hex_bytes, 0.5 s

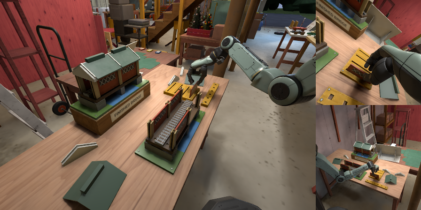R 232 407 800, -3 100 2, -86 -3 51, 18, tips 19 37 148, 30 75 150, 8 74 150, -13 49 80. Base. Camera 508, 1 59 81, 100 -2 0

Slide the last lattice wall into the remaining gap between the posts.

8037FF8FE800800800FAE8028618008007A77FA800799801800800800800800800
